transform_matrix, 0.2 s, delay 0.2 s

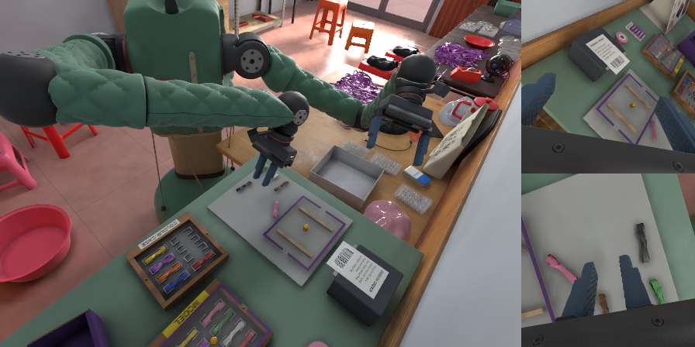R 526 231 75, 23 -33 -92, -82 -57 0, 26. L 616 520 234, 75 -40 -53, -32 -92 24, 110. Camera 1037 120 655, -67 14 -73, 15 99 6
right matrix: 0.523 -0.821 0.227 0.526 -0.752 -0.570 -0.329 0.231 0.400 0.002 -0.917 0.075; gripper: 0.026
left matrix: 0.580 -0.320 0.749 0.616 0.012 -0.916 -0.401 0.520 0.814 0.242 -0.528 0.234; gripper: 0.110

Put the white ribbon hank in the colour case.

right matrix: 0.521 -0.826 0.213 0.479 -0.765 -0.563 -0.313 0.271 0.378 0.000 -0.926 0.052
left matrix: 0.580 -0.321 0.748 0.616 0.013 -0.915 -0.402 0.520 0.814 0.243 -0.527 0.234
